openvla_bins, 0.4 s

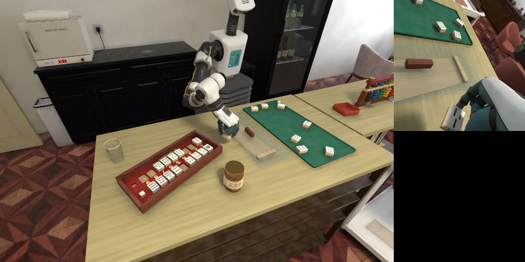R 135 12 862, -2 79 62, 92 26 -30, 21, tips 15 21 124, 16 70 126, 6 45 63, -10 42 56, -22 42 51. Base. Camera 611, -3 -80 -60

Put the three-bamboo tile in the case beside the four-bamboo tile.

54 136 120 130 157 150 15 128 128 128 128 128 128 128 128 128 128 128 128 128 128 128 128 128 128
